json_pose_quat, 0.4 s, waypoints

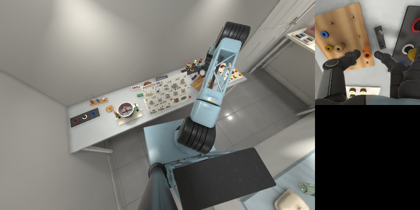R 711 -475 81, 0 1 -100, 98 19 0, 37, tips 0 -31 176, 30 124 157, 0 29 178, -30 124 157. Base. Camera 2 189 983, 44 -10 -89, -22 -97 0
{"arm": {"position": [0.711, -0.475, 0.081], "rotation": [0.003, -0.637, -0.771, -0.002], "gripper": 0.037, "thumb": [0.000, -0.031, 0.176], "index": [0.030, 0.124, 0.157], "middle": [0.000, 0.029, 0.178], "ring": [-0.030, 0.124, 0.157]}, "base": [0.000, 0.000, 0.000]}

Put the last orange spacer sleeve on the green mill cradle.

{"arm": {"position": [0.712, -0.476, 0.081], "rotation": [0.001, -0.634, -0.774, -0.002], "gripper": 0.012, "thumb": [0.000, -0.018, 0.176], "middle": [0.000, 0.015, 0.178], "ring": [-0.030, 0.124, 0.158]}}
